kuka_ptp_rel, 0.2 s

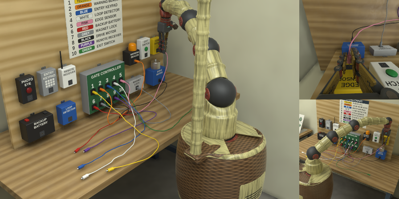R joints 24 54 5 37 2 81 -36, 796 -324 1025, 7 1 -100, -21 98 0, 12. Torso joints 163. Base. Camera -887 1087 1733, 71 -55 -43, -61 -79 0

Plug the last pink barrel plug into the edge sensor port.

PTP_REL {A1 -0.04, A2 -0.26, A3 0.21, A4 0.33, A5 0.00, A6 -0.29, A7 0.02}
GRIP(0.4)
